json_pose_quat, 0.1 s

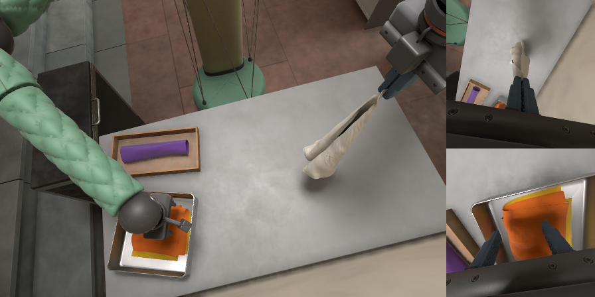R 921 -323 101, -2 1 -100, 96 -29 -2, 70. L 859 161 480, 0 0 -100, 98 18 0, 2. Base. Camera 1028 -109 830, -36 -2 -93, 21 97 -10
{"right": {"position": [0.921, -0.323, 0.101], "rotation": [0.009, -0.802, -0.597, 0.007], "gripper": 0.070}, "left": {"position": [0.859, 0.161, 0.480], "rotation": [0.001, -0.639, -0.769, -0.002], "gripper": 0.002}, "base": [0.000, 0.000, 0.000]}

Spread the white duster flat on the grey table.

{"left": {"gripper": 0.000}}
